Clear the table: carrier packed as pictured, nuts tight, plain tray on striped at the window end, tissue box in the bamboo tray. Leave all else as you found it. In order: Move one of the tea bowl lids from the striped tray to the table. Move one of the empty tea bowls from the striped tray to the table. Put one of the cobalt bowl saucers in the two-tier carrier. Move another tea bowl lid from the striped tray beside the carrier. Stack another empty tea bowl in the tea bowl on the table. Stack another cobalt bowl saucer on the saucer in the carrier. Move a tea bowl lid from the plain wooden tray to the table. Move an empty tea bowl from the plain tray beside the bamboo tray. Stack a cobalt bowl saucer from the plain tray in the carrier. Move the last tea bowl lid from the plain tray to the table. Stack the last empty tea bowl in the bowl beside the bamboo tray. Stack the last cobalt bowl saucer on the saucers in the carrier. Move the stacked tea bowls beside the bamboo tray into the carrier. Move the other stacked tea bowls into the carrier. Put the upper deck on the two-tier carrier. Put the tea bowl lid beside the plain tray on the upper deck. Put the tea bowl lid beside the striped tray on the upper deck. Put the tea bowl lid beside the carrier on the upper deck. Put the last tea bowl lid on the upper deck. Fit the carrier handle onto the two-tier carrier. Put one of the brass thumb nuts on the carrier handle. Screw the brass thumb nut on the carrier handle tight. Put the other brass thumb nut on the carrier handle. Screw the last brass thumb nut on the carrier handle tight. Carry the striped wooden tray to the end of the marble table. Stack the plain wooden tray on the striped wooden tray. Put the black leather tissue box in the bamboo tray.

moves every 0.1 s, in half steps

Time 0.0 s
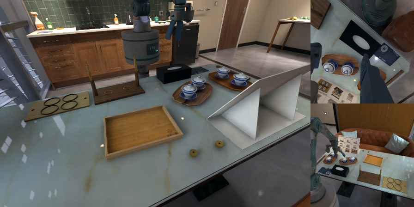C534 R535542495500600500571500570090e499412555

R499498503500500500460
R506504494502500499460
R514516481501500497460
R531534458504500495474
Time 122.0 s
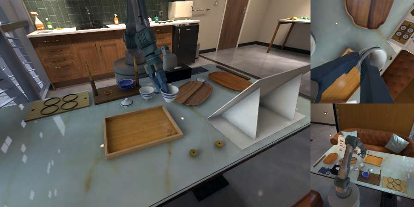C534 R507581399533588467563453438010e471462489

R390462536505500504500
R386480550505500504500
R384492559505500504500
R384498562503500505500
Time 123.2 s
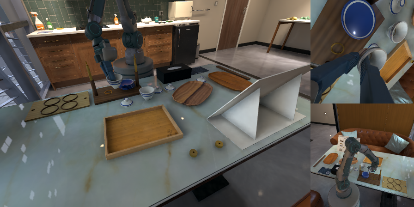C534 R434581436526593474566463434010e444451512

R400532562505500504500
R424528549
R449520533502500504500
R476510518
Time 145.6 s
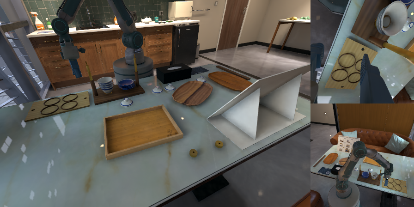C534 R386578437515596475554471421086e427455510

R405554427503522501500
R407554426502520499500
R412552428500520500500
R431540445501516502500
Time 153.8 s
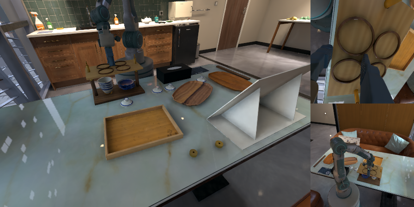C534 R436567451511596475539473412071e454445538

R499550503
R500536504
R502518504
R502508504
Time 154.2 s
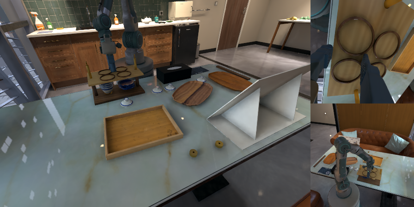C534 R436575451511596475538473412071e452446531

hold
hold
hold
R499498503500500500515
hold
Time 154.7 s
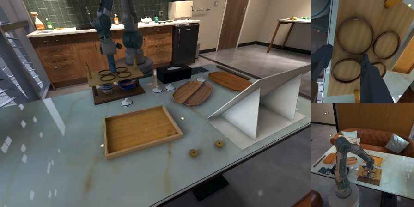C534 R436576451511596476539473412071e452446530

hold
hold
hold
hold
R500490500
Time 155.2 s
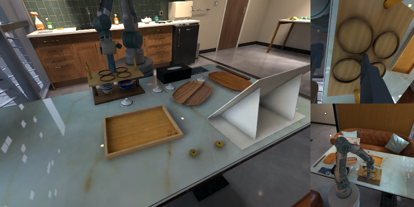C534 R436576451511596475539473412086e452446530

R502478499
R504454500
R505426502
R522412511500500500460
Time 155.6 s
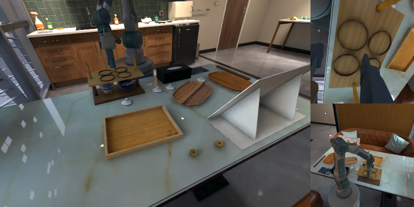C534 R436566451511596475539473412086e454445537

R555416529500500500460
R581426542500500500460
R595434548500498500463
R602448544
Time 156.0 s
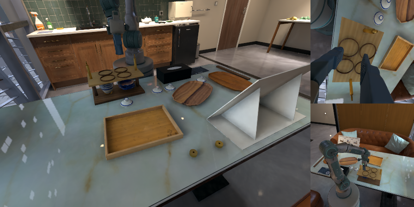C534 R452550458510596475539473412046e459446558

R609464536
R615482526504498498500
R623498516504496498500
R628508512
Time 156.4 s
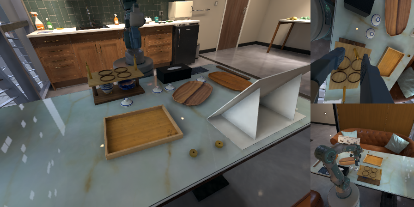C534 R476545463509597476540474412045e451448565

R629512511503496496500
R631514510503496496500
R631516510503496496500
R629516511501496497500
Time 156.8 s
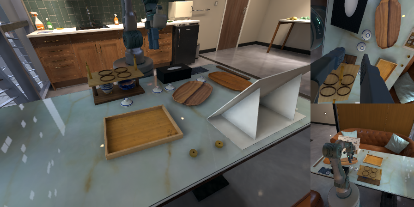C534 R503548465509597477542475413045e450446552

R629518511501496497500
R626524513503496496500
R621532513504496498500
R615540514
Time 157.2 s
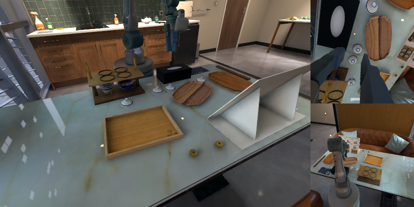C534 R530553467509597478544476413045e462446537

R612550516501496497500
R606558519503496496500
R603568521504496498500
R597578522502496499500
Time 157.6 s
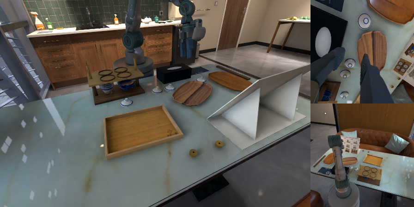C534 R553566470510597480546478414045e481450527

R593586524502496499500
R589588524502496499500
R586588523502496499500
R575576520
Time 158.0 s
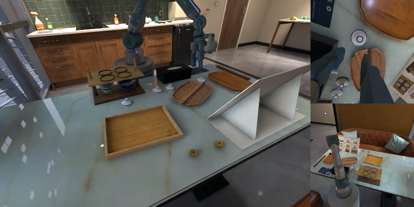C534 R573584474509598481548479415045e502459520

R554556516501496497500
R529532511
R509512504
R500502500
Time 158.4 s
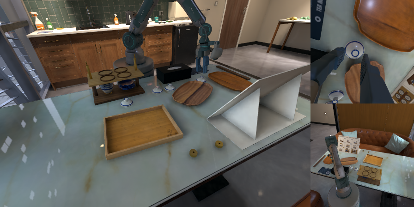C534 R581592477510598481549479416045e511465518

hold
hold
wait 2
R496498497
hold
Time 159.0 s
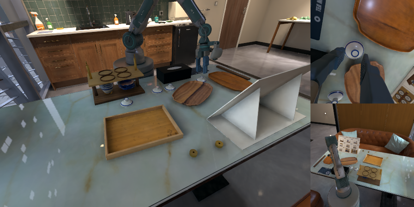C534 R581592476510598481549479416045e511465518

hold
hold
R496516500502500499500
R495532498
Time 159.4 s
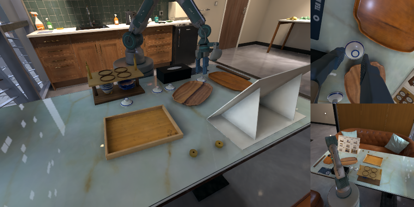C534 R581595476510598482549479415045e511465518

R495540498
R496538502500502500500
R496528502
R495516503
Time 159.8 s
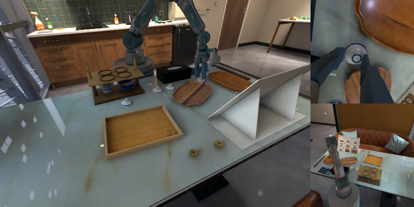C534 R580603476510598482549480415045e515469516

R496504502
hold
hold
R498498501500500500460
R498496501500500500460
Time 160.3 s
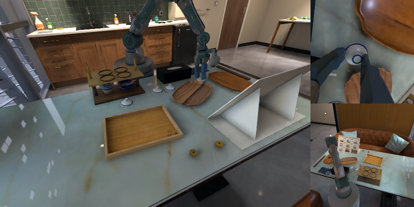C534 R580603477510598482548479415037e516469516

R497496499500500500460
R497498499502500499474
hold
hold
